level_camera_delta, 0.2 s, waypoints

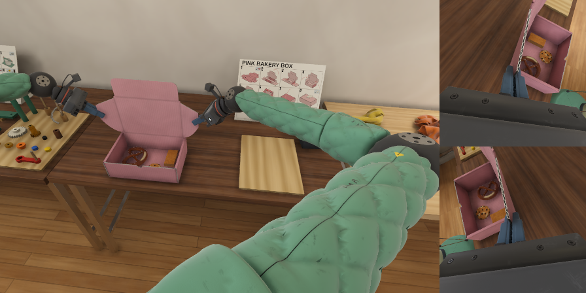R -73 561 745, -71 65 26, 35 1 94, 2. L -450 563 779, 74 66 13, 18 -1 -98, 2. Base. Camera 1528, 2 68 73, 100 -3 0

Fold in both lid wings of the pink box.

R495501491500519499498 L503500491499481501498
